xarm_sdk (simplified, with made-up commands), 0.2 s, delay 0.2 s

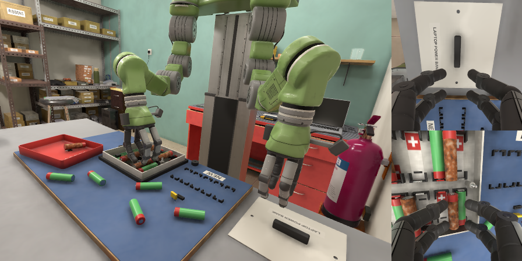R 523 62 59, 0 24 -97, 1 97 24, 24, tips 18 -20 147, 18 20 146, -18 20 147, -18 -20 146. L 471 424 88, 0 0 -100, 100 -2 0, 31, tips 19 24 147, 18 -24 147, -18 -24 146, -18 24 146. Base. Camera 878 488 314, -78 -55 -28, -59 80 9
right.set_servo_cartesian([522.8, 62.5, 59.5, 166.0, 0.1, 179.3])
right.set_gripper_position(162)
right.move_thumb(18.3, -20.1, 146.7)
right.move_index(18.4, 19.9, 146.3)
right.move_middle(-18.4, 20.1, 146.7)
right.move_ring(-18.4, -19.7, 146.2)
left.set_servo_cartesian([470.9, 423.6, 88.3, -179.9, 0.1, 89.1])
left.set_gripper_position(210)
left.move_thumb(18.7, 23.5, 146.7)
left.move_index(18.4, -23.6, 146.6)
left.move_middle(-18.4, -23.8, 146.3)
left.move_ring(-18.4, 23.7, 146.1)
base.move(0.0, 0.0, 0.0)

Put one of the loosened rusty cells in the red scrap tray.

right.set_servo_cartesian([522.9, 66.3, 48.4, 166.0, 0.2, 179.3])
right.move_thumb(18.3, -19.8, 146.2)
right.move_index(18.4, 20.0, 146.3)
right.move_middle(-18.4, 20.3, 146.1)
right.move_ring(-18.4, -20.1, 146.3)
left.move_thumb(18.7, 23.2, 146.3)
left.move_index(18.4, -23.7, 146.5)
left.move_middle(-18.4, -23.5, 146.1)
left.move_ring(-18.4, 23.3, 146.0)
base.move(0.0, 0.1, 0.0)
